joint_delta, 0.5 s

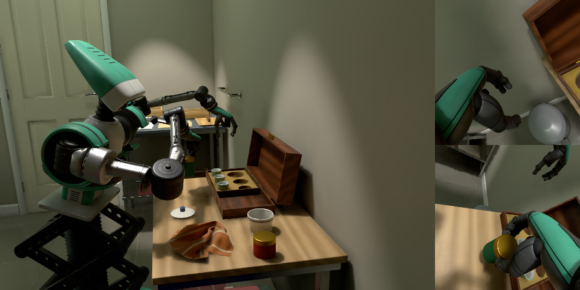R joints 91 7 -67 115 66 -83 28, 351 172 139, 0 0 -100, 30 95 0, 43, tips 15 17 124, 24 74 125, 7 76 125, -10 40 59, -21 39 53. L joints 78 104 -47 115 81 -70 37, 477 476 172, 1 0 -100, -94 -34 0, 51, tips 15 -14 125, 24 -80 126, 6 -80 126, -10 -41 66, -22 -39 59. Torso joints 135. Base. Camera 642 -1217 547, -12 96 -24, 99 11 -3

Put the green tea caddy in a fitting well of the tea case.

R525507507345446507533485t501521496i499489498m500489497r499502498l500501498 L499500499500500501500501t500500500i500499500r500500499l501500499 T501 B500500500
